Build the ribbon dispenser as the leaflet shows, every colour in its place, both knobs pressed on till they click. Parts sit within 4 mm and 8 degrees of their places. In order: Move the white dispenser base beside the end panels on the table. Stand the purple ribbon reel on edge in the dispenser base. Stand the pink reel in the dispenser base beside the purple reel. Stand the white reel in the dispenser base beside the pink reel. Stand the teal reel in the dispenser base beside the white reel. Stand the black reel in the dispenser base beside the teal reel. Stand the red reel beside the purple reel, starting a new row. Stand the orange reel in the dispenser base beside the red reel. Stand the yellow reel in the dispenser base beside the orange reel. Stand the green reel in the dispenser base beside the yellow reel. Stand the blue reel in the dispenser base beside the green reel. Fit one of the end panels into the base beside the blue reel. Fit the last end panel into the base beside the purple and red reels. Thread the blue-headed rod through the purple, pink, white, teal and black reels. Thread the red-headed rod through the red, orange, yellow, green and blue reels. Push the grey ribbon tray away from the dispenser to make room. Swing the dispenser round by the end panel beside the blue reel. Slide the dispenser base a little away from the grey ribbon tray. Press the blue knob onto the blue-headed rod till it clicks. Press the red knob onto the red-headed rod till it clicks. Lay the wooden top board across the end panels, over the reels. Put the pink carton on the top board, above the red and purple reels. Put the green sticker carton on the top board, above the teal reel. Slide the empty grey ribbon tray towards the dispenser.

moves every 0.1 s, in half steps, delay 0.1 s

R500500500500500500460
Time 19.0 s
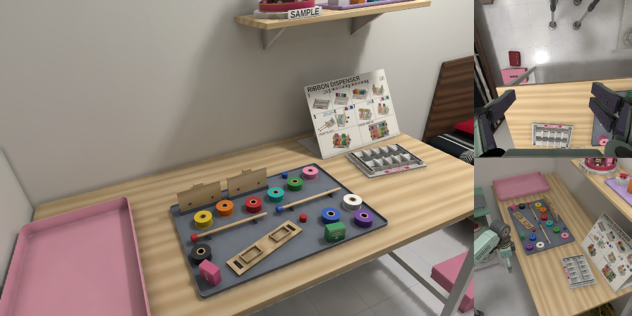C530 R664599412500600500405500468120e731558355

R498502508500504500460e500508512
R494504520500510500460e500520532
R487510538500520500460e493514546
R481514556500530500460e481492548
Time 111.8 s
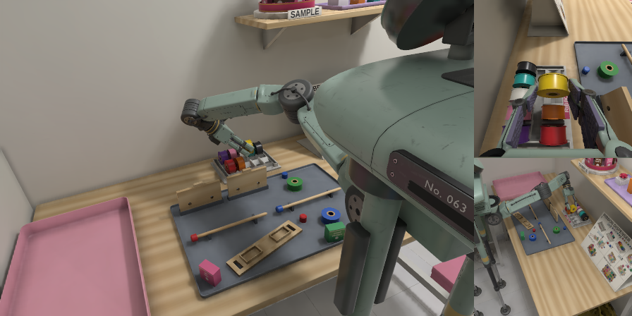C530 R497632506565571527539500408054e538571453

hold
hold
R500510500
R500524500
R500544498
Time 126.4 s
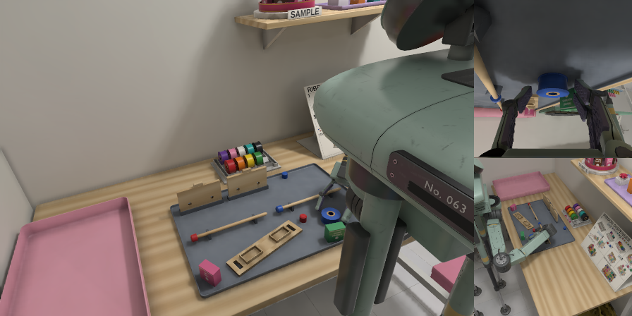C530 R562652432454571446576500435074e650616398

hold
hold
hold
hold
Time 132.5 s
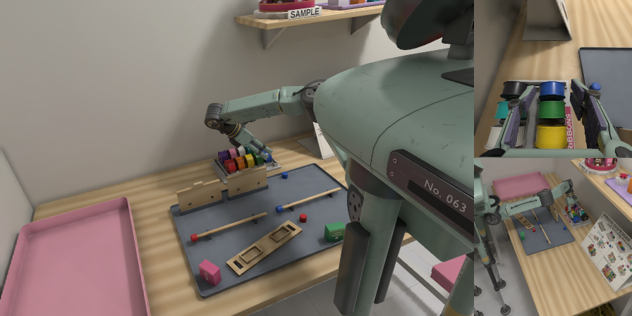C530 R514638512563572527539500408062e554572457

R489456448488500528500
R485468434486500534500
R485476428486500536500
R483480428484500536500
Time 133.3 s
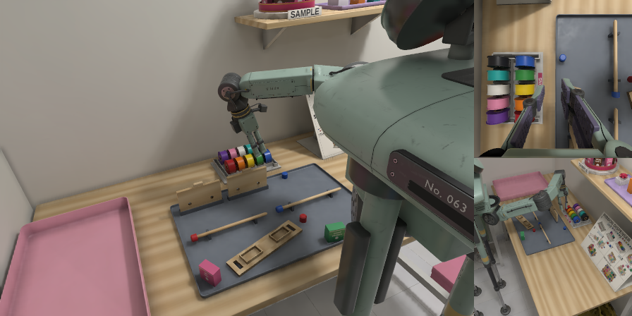C530 R508624487526596512539501408030e579562453

R483502438484500534500
R487510450488500526500
R492514468492502518500
R496514482494500510500
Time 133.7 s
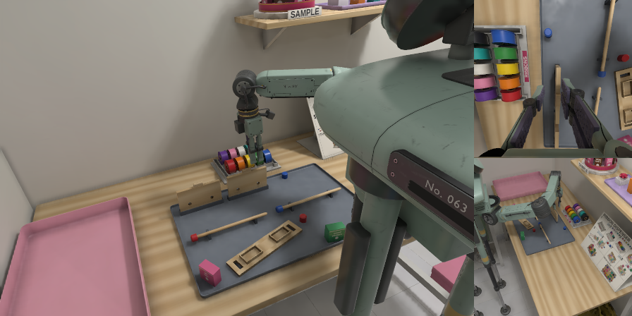C530 R505624474504600503539501408030e591566452

R498508494
R498504498
hold
hold
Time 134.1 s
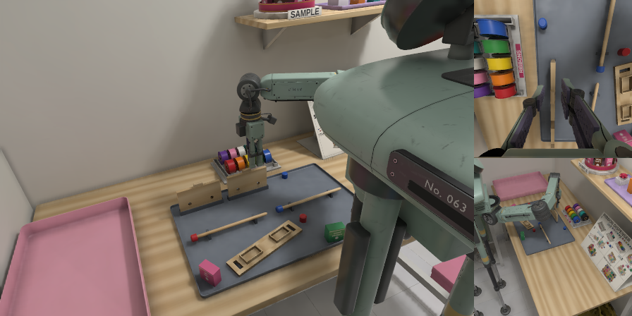C530 R505626472500600500539500408030e593568452

R500508500
R500518500
R500530500
R500538500
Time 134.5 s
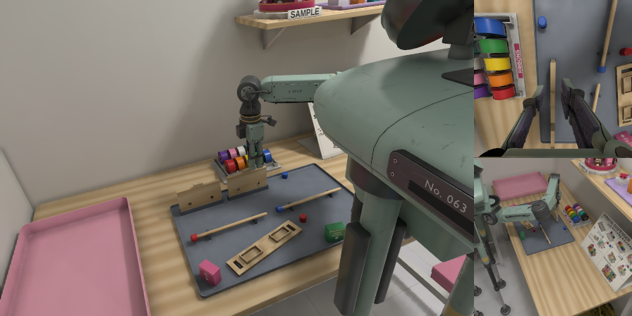C530 R505628472500600500539500408030e593569452

R498538500500502500500
R498534500
R500526500
R500516500
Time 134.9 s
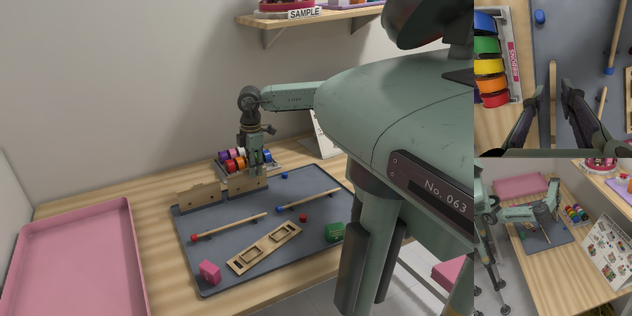C530 R504636472500600500538500407030e593572453

hold
R500502500
R500500500500500500470
hold
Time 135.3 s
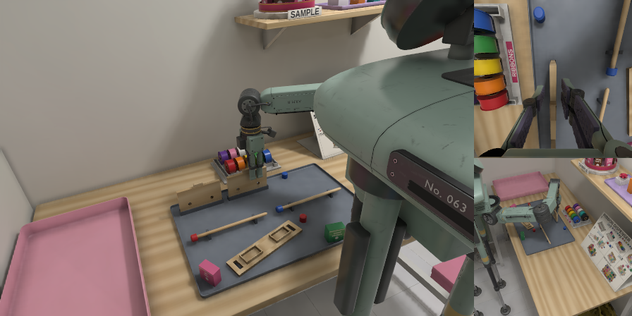C530 R504637472500600500538500407030e593573454

hold
hold
hold
hold
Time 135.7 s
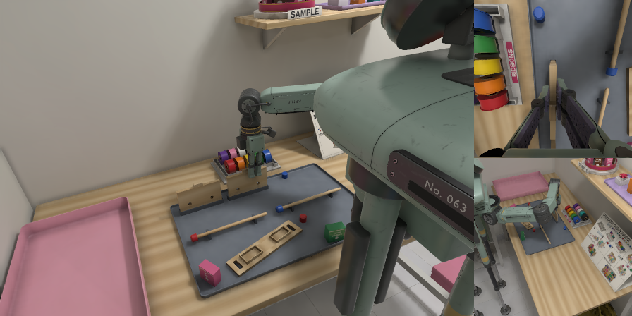C530 R504637472500600500538500407010e593573454

hold
hold
hold
hold
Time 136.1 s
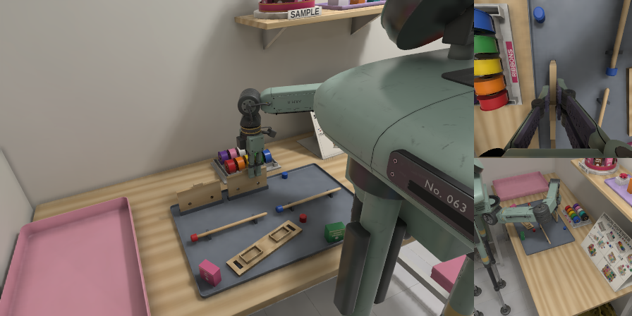C530 R504637472500600500538500407010e593573454

R500488500
R500474500
R500452500e500486496
R502438502500498500500
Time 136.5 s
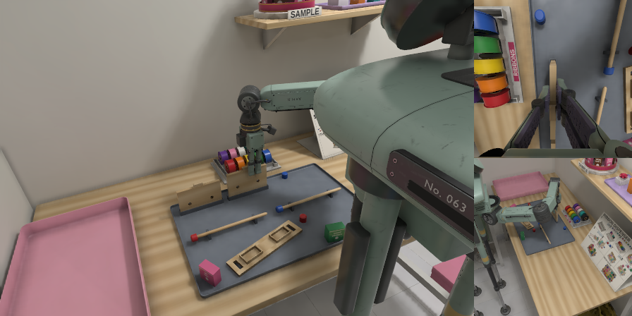C530 R504634472500600500538500407009e593572453

R502434510500492500500
R504442518500486500500
R506456530500476500500
R509472542500468500500
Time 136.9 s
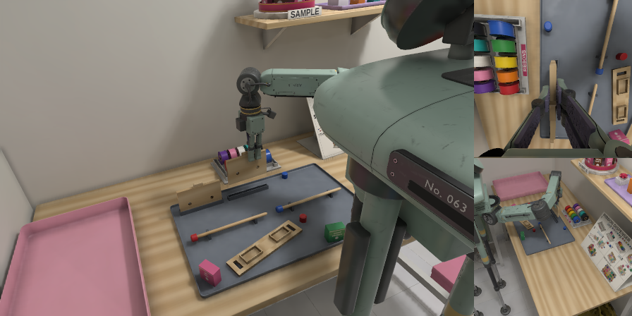C530 R505621474500600500545500411009e593567452

R511480548500464500500
R511484550500462500500
R511486550502462500500
R511486552502462500500
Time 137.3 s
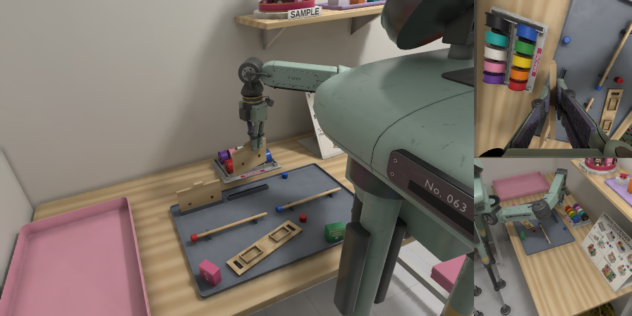C530 R507617484500600499567500425009e591568453

R511488552502462500500
R511490552500462500500
R511492548500462500500
R511494550502460500500
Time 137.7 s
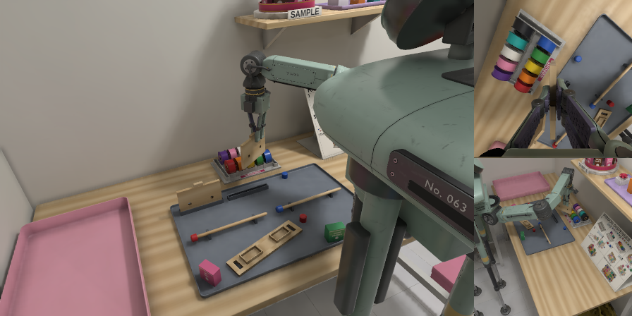C530 R510614495500600499584500446009e589570454

R511496550502460500500
R511496550502462500500
R511496550500462500500
R511498552502462500500
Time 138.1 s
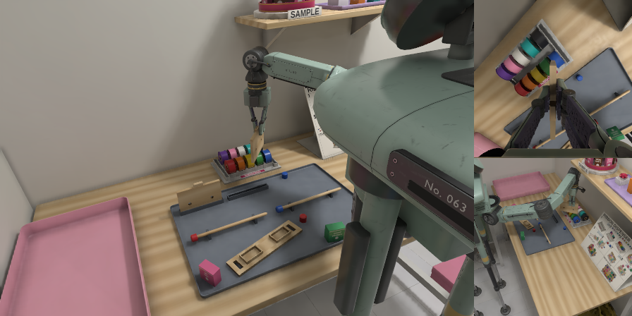C530 R512613506500600500596500472009e585571455

R511500552502460500500
R511502550502462500500
R511504550500462500500
R511506548500462500500
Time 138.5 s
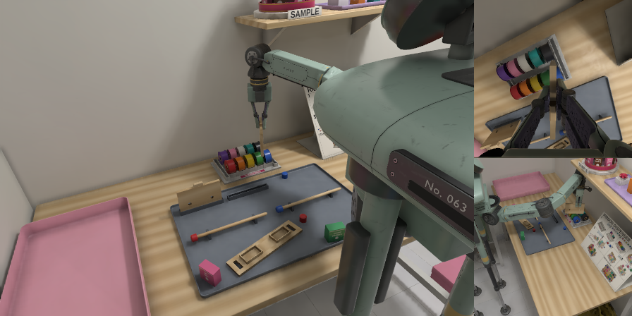C530 R514614517500600500600500501009e580573457

R511508550502462500500
R511510550502462500500
R509522544502466500500
R508536536502472500500
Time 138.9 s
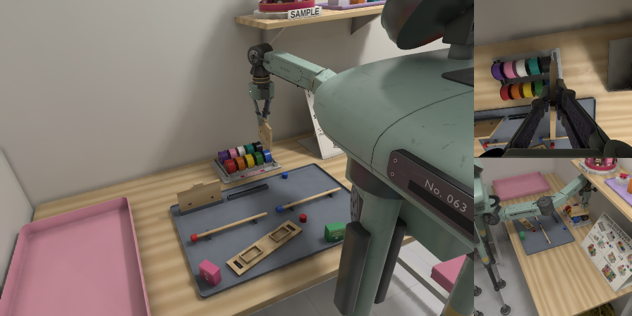C530 R517616527500600500596500528009e572574458

R504552524502482500500
R504560512500490500500
R502548504
R500530502
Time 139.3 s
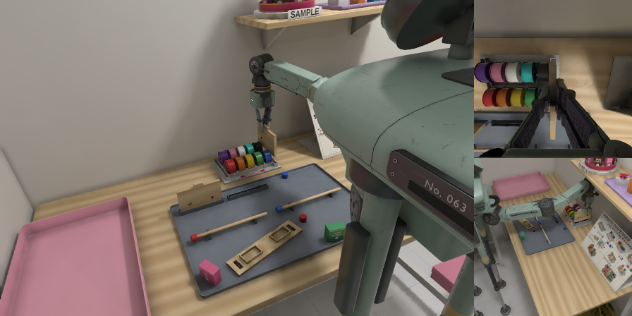C530 R518627531500600500592500539009e570580459

R500512500
hold
R500500500
hold
hold
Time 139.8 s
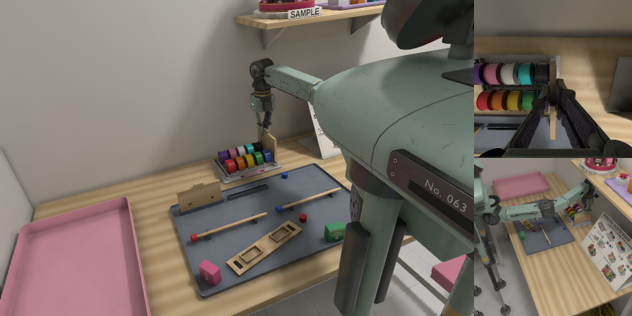C530 R518629532500600500592500539009e571582460

hold
R500504500
R500510500
R500516500
R500518500
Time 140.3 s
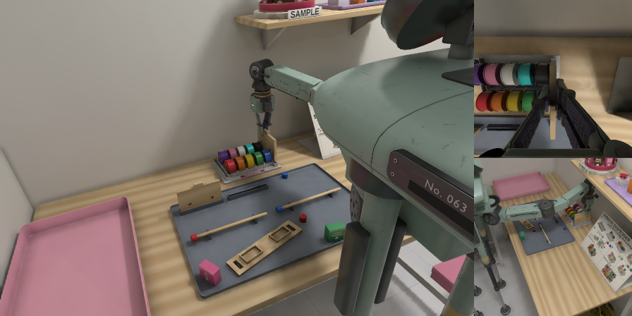C530 R517630532500600500592500539009e571582460

R500514500
R500510500
hold
R500500500502502500500
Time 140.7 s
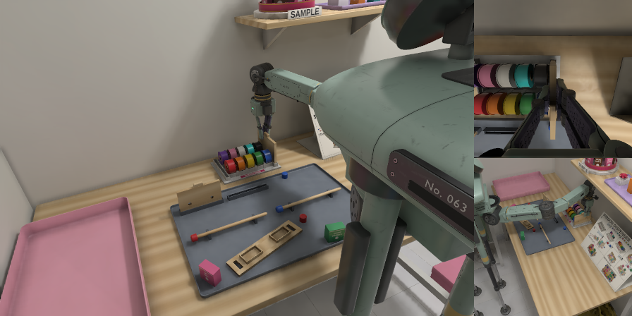C530 R518634532500600500592500539009e571584460

hold
hold
R500500500500500500500
hold
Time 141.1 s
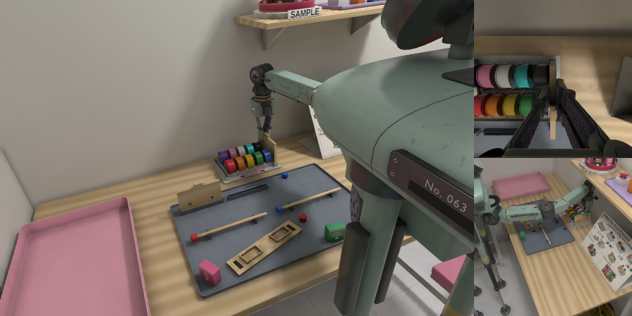C530 R518634532500600500592500539009e572584460

hold
R500502500
R500504500
R500508500
R500510500
R500510500
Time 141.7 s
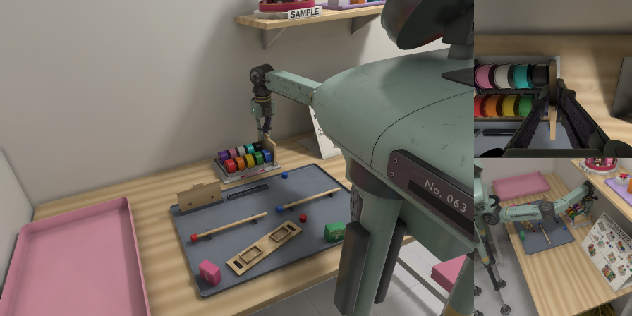C530 R518635532500600500592500539009e572584460

R500508500500500500512
hold
hold
hold
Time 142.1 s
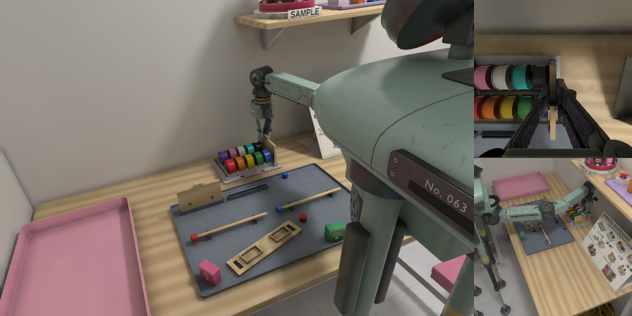C530 R518636532500600500592500539014e572585460

hold
hold
R500488500
R498472500
R494452496500498500500
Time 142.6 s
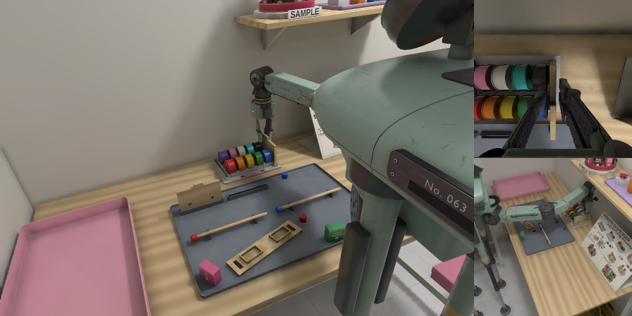C530 R518636532500600500592500539022e572585460

R490440488498492498509
R476446470498484498500
R463460451496474498500
R453476439494466498500
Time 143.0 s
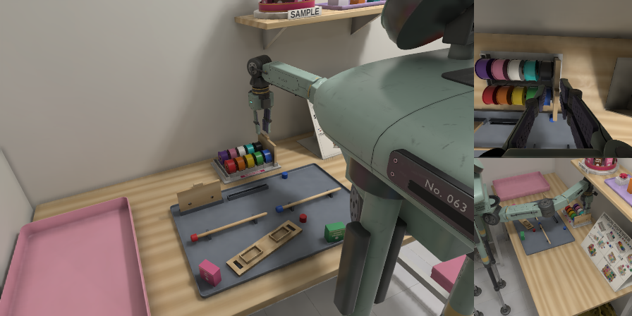C530 R515625528501600500590500544028e570579459

R445482433494462496500
R441488429494462496500
R443490427494460496500
R443492429494460496500e478480496
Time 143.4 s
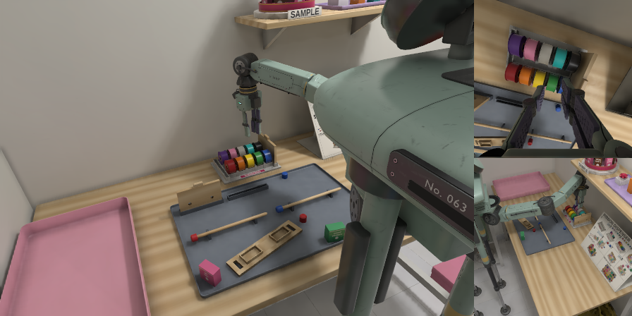C530 R504621515504600497575499566031e569577459

R441492427494460494500
R443494429494462494500
R443496429494462494500
R443498429496460494500
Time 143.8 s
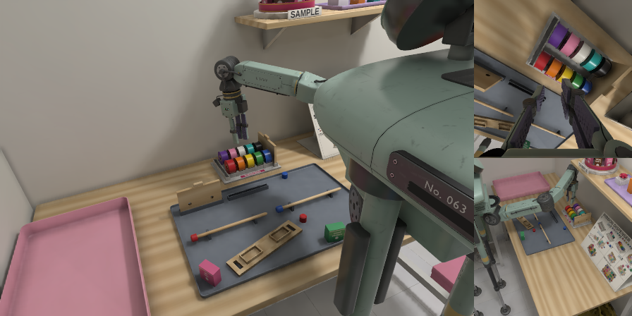C530 R492619499509599495553499585031e564573458

R441498429498460494500
R443500429498460494500e458476489
R443502429496460494500e454476487
R445504431496462494500e450488489
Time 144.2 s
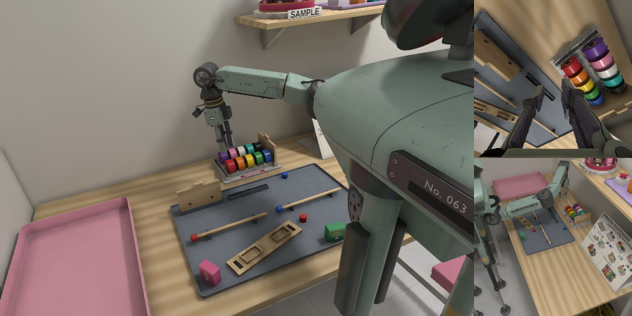C530 R480619484515599497526499596031e555571457

R443506429498462494500
R443508431500462494500
R443508429500460494500
R443510429500460494500
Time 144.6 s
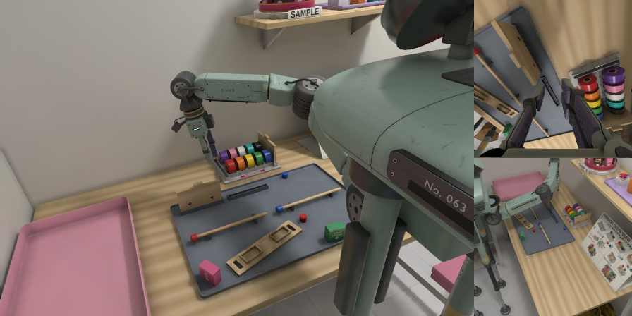C530 R468620469520598501498499600031e545569454

R445512433500462494500
R449518437500466494500
R455522445500470496500
R470522464500480498500
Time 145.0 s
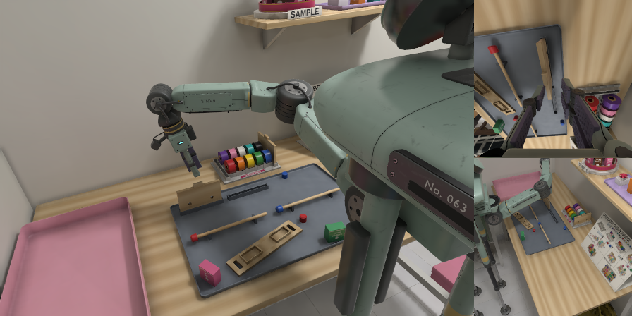C530 R457623455524597507471500596031e532570450

R486516484500490500500
R496510494500496500500
hold
R500502500
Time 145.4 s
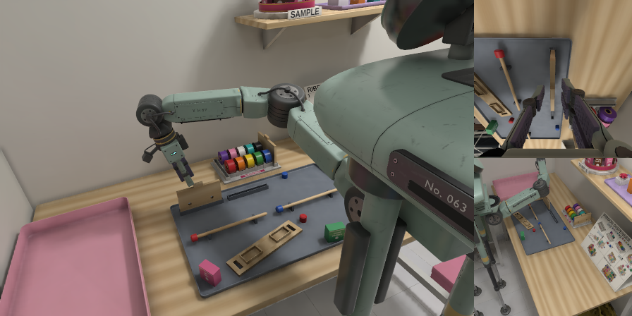C530 R453626450524597510461500592031e528572449

hold
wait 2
R500506500
R500516500
R500528500
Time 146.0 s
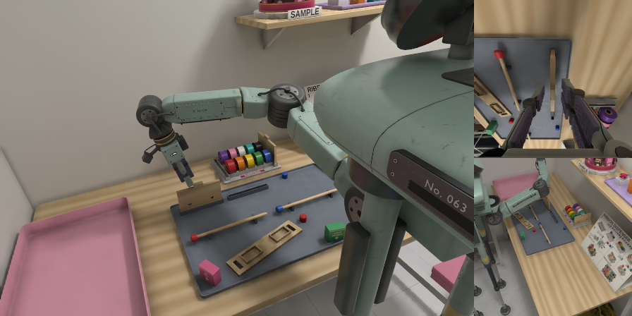C530 R452627450524597510461500592031e528572449

R500536500500502500500
R498536500
R500534500
R500526498
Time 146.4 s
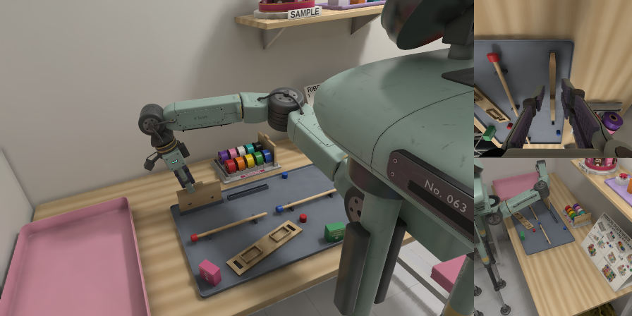C530 R452633450524597510462500593031e528575450

R500516500
hold
R500502500
R500500500500500500470
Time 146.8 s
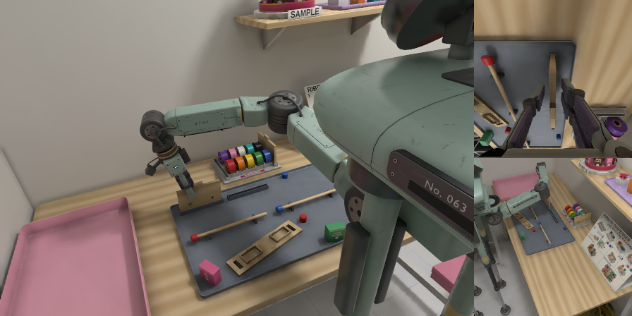C530 R452637450524597510462500593031e528577450

hold
hold
hold
hold
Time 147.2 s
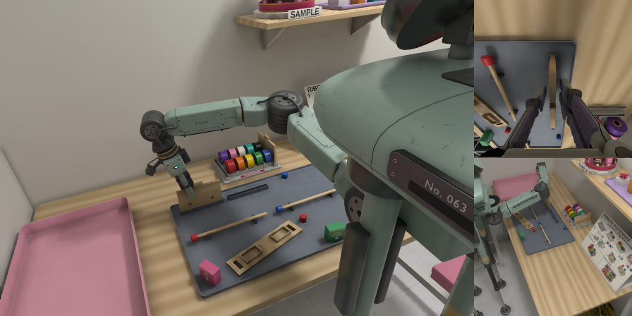C530 R452637450524597510462500593020e528577450

hold
hold
hold
hold
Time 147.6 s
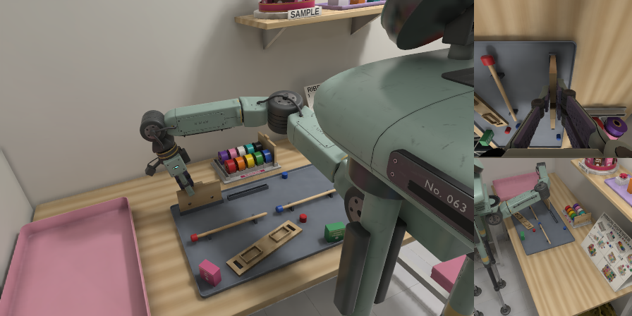C530 R452637450524597510462500593010e528577450

hold
R500488500
R500474500
R500452500
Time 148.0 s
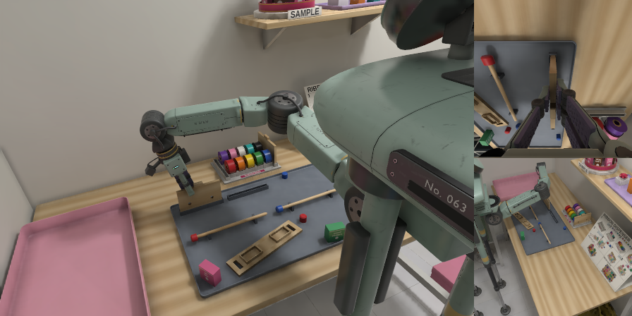C530 R452637450524597510462500593010e528577450

R500438502500498500500
R504434506500492500500
R508440514500486500500
R514456526500476498500
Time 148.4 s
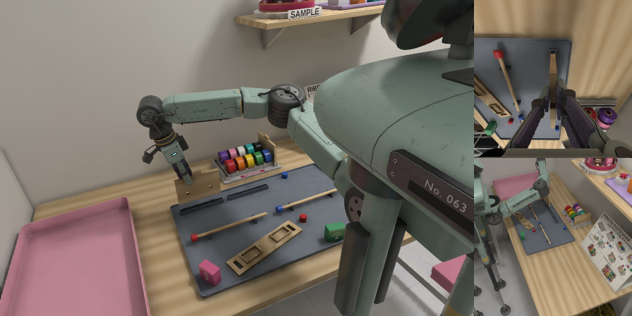C530 R453625451523597510460500592009e528571449

R518470534500468498500
R519480540500464500500
R521484542502462500500
R521486542500462500500
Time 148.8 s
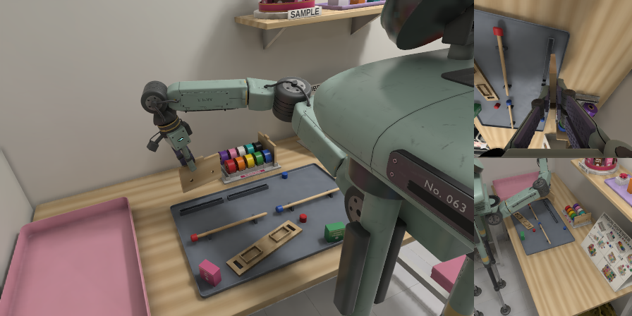C530 R456618457521597515442500581009e533567450

R519486542500462500500
R521488542500462500500
R521490542502462500500
R519492540500464500500
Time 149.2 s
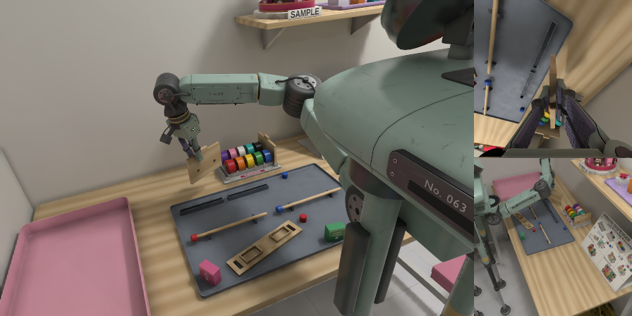C530 R460615466516597520421500561009e540566452

R519492540500464498500
R521494542500462500500
R521496540500462500500
R521498542500462500500
